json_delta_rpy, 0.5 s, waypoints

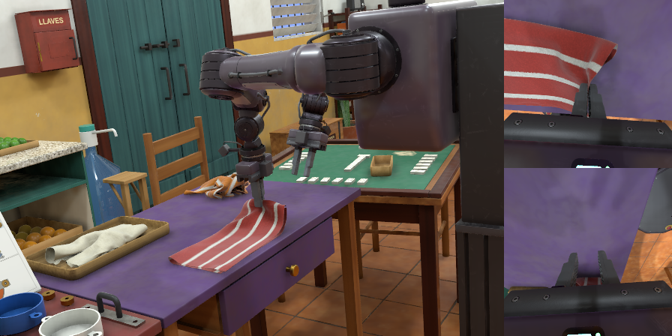R 506 -265 896, 8 42 -90, -100 0 -8, 30. L 508 -51 871, 0 -4 -100, 5 -100 4, 2. Base. Camera -408 1166 1341, 59 -77 -24, -81 -58 -11

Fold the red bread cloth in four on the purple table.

{"right": {"position": {"x": 0.0, "y": 0.1, "z": 0.0}}, "left": {"position": {"x": -0.9, "y": 24.7, "z": 25.9}, "rotation": {"roll": -4.4, "pitch": -0.5, "yaw": 0.3}, "grip": 0.00}, "base": {"forward": 0.1, "left": 0.0, "turn_left": 0.0}}
